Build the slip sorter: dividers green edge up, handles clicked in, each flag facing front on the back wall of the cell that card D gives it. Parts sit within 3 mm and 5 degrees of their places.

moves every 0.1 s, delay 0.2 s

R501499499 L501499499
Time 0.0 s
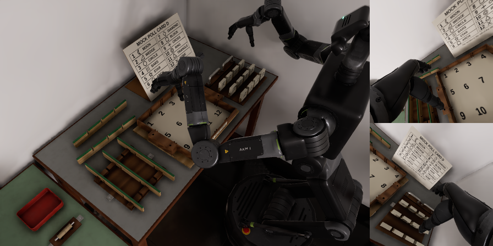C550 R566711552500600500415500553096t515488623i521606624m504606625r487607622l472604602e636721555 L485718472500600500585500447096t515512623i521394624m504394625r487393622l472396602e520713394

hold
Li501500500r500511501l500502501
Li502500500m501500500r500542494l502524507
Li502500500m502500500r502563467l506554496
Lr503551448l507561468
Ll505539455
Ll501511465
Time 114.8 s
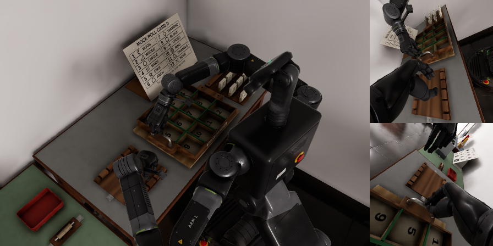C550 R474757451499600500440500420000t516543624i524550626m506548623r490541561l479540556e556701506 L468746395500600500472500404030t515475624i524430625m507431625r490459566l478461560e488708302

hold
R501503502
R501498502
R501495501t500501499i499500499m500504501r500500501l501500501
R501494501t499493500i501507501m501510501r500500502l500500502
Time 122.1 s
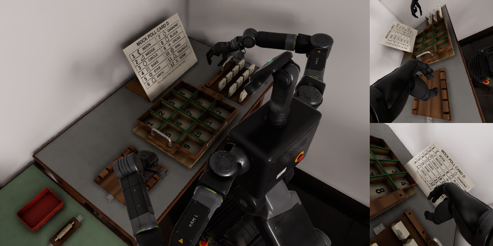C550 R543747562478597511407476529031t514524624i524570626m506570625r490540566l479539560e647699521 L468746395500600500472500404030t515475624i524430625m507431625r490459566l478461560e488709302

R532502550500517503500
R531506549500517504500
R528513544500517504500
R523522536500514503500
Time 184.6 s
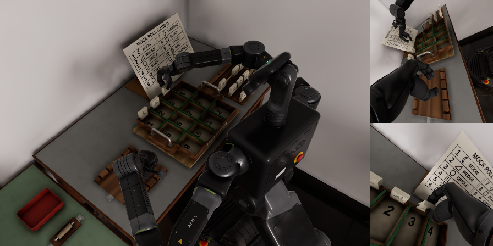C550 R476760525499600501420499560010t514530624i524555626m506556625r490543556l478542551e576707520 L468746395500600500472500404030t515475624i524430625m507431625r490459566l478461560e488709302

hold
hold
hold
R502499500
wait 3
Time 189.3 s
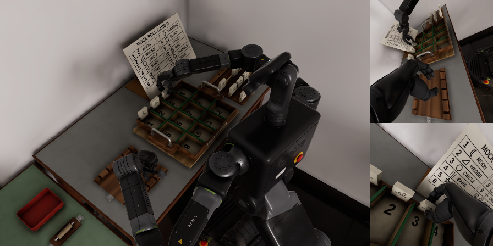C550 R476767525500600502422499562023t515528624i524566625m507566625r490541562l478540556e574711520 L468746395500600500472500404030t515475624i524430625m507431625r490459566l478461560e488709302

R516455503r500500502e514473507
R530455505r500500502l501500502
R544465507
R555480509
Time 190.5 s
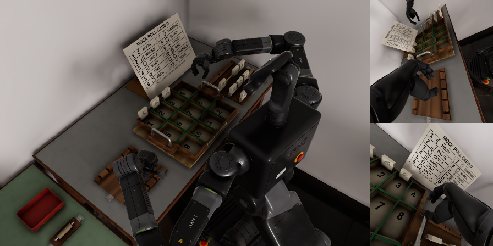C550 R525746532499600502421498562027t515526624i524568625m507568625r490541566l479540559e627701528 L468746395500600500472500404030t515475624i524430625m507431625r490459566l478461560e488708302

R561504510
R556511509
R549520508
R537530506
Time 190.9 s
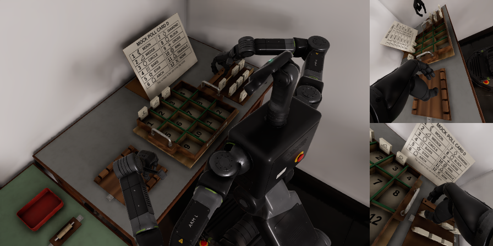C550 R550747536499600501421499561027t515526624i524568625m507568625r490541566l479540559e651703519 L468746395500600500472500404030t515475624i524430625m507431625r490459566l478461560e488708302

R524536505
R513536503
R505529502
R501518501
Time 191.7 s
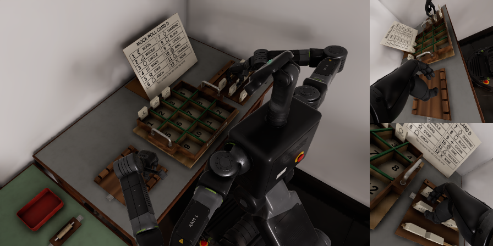C550 R564766539500600500421500561027t515526624i524568625m507568625r490541566l479540559e661707513 L468746395500600500472500404030t515475624i524430625m507431625r490459566l478461560e488708302

hold
hold
R498499501
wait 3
R500500501
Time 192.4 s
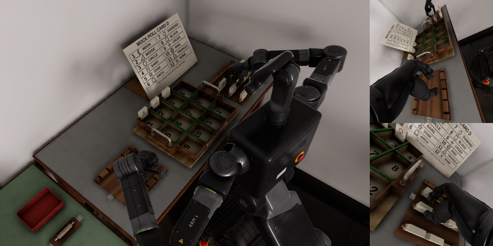C550 R563765539500600500421500561027t515526624i524568625m507568625r490541566l479540559e661707513 L468746395500600500472500404030t515475624i524430625m507431625r490459566l478461560e488708302

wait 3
R500509501t500502500i500497500m500497500
R499518501t500503500i500498500m499498500
R499521500499499500500t501508499i499497499m499496499r500500498l500500498
R499517500t500501500i500499500m500499500r500499500l500499500
R500510501t500503499i500497499m500497499r500500499
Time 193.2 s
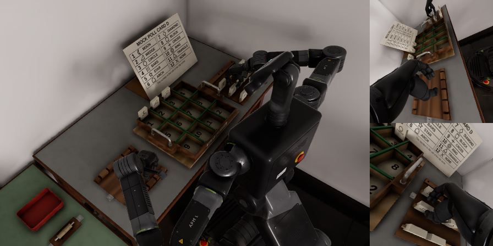C550 R563770539500600500421500561023t515528624i524566625m506566625r490541566l479540559e660708514 L468746395500600500472500404030t515475624i524430625m507431625r490459566l478461560e488708302

Rt500497501i500500501m500501501r500500501
Rl500500501
Rt500500501i500500501m500499501r500500501
Rt500505500i500494500m500495500
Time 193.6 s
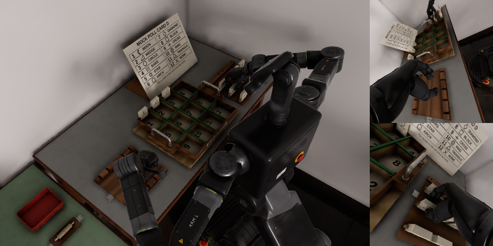C550 R563773539500600500420500560021t515529624i524565626m506565625r490540565l479539559e659709514 L468746395500600500472500404030t515475624i524430625m507431625r490459566l478461560e488708302

Rt500506500m500494500
Rt500506500i500494500m500494500
Rt499500500i500494500m500494500
Rt500504499i500498499m500498499
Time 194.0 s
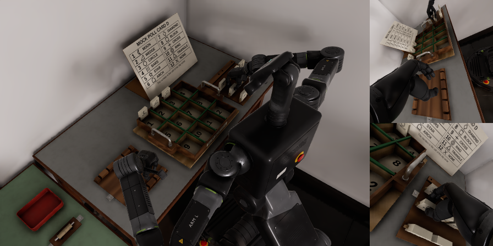C550 R563773539500600500420500560012t515532625i524559626m506560626r490540566l478539560e660709514 L468746395500600500472500404030t515475624i524430625m507431625r490459566l478461560e488708302

Rt501509497i499497498m500497498r500500498l501501498
Rt501515495i499496497m500497497r500500497
R500500500i499495498m500496497l501500497
Rt501512496i499493498m500494497r500500497l501500497
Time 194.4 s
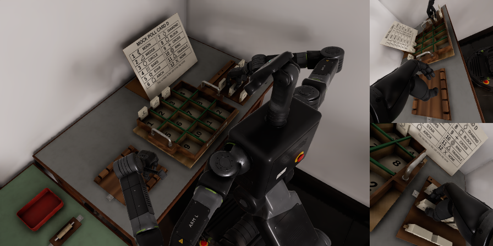C550 R563773539500600500420500560011t515533624i524559625m506559626r490540564l479539558e660709514 L468746395500600500472500404030t515475624i524430625m507431625r490459566l478461560e488708302

Rt501511497r500500497
Rr500500497l500500498
Rr500500497l500500498
hold
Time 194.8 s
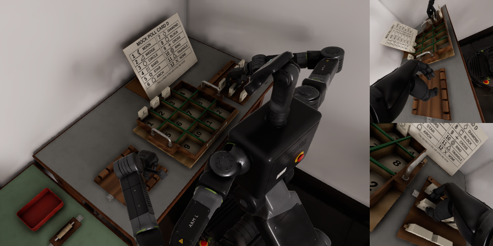C550 R563773539500600500420500560010t515534624i524559625m507559625r490540561l479539555e660709514 L468746395500600500472500404030t515475624i524430625m507431625r490459566l478461560e488708302

R500493501r500501497l500501498
R500481501
R497465501
R493452501r499501499l500501499e496488503
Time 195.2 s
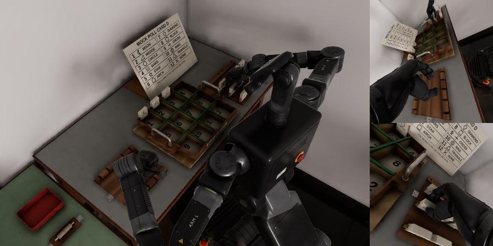C550 R563770539500600500420500560010t515533624i524559625m507559625r490541558l479540553e660708514 L468746395500600500472500404030t515475624i524430625m507431625r490459566l478461560e488708302

R483446501
R471449501
R457463502r500501499l500501499
R446476504
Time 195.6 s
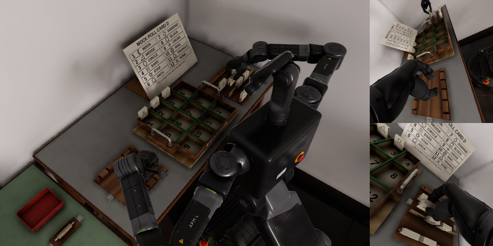C550 R555749539499600500420500560010t515533624i524558625m507559625r490541557l478541552e656704517 L469746395500600500472500404030t515475624i524430625m507431625r490459566l478461560e488708302

R441489504
R438496504e440494521
R439499503501501501500e442493515
R439499503
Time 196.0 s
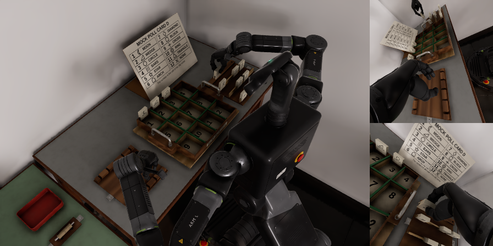C550 R532745540500600499420501560010t515533624i524558625m507559625r490542556l478542551e634701526 L468746395500600500472500404030t515475624i524430625m507431625r490459566l478461560e488708302

R439499503
R439502504
R440504504501500501500t502512496r500501500
R444511504
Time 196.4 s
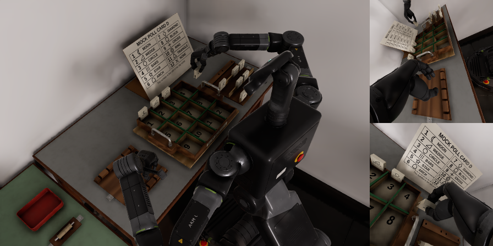C550 R508745541500600500420500561010t515533624i524558625m507559625r490542556l478542551e610700529 L468746395500600500472500404030t515475624i524430625m507431625r490459566l478461560e488708302

R454520503
R467529503e468513493
R482531502e482513496
R493527502501500501500e493512498
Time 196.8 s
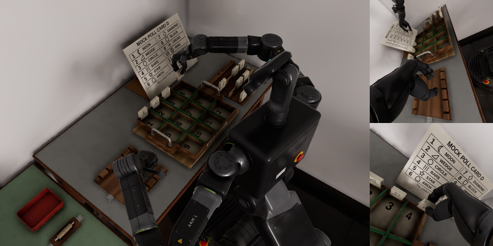C550 R491752541500600500420500561010t516534624i524559625m507559625r490543556l478542551e591704526 L468746395500600500472500404030t515475624i524430625m507431625r490459566l478461560e488708302

R499518501
hold
hold
hold
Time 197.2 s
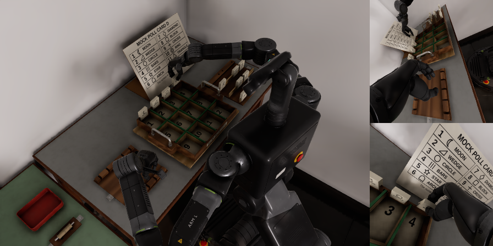C550 R489760542499600501420499561010t516533624i524559625m507559625r490543556l478542551e588707525 L468746395500600500472500404030t515475624i524430625m507431625r490459566l478461560e488708302

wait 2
R502499501
R503499501
hold
R502499500
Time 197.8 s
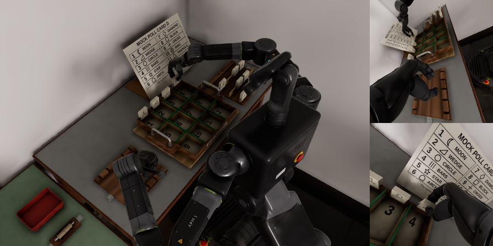C550 R489760542499600501420499561010t516533624i524559625m507559625r490543556l478542551e589707526 L468746395500600500472500404030t515475624i524430625m507431625r490459566l478461560e488708302

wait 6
R501500500
R501500500500499500500
R501502500
R501503500499499500500
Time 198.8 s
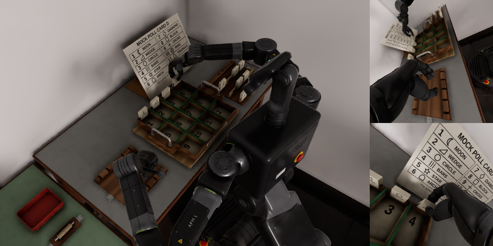C550 R490760542499600501420499560010t516533624i524559625m507559625r490543556l478542551e589707526 L468746395500600500472500404030t515475624i524430625m507431625r490459566l478461560e488708302

R501504500
R501504500
R501505500m499495498
R501505500
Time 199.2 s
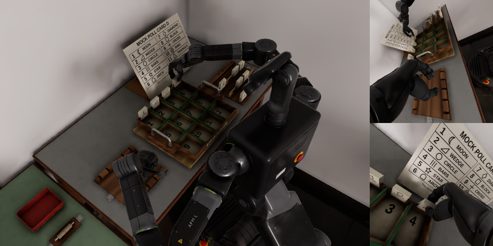C550 R490762542499600500420499560010t516533624i524559625m507559625r490543556l478542551e589708526 L468746395500600500472500404030t515475624i524430625m507431625r490459566l478461560e488708302

R501505500
R501504500
R501504501
R501505501
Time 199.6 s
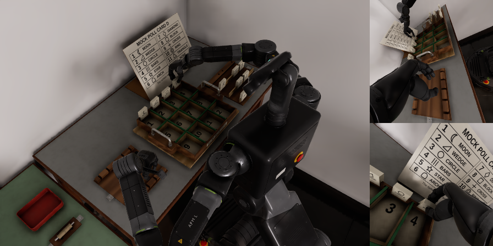C550 R490764542499600500420499560010t516534624i524559625m506559625r490543556l478542551e589709526 L468746395500600500472500404030t515475624i524430625m507431625r490459566l478461560e488708302

R501505500
R501505500
R501503500
hold
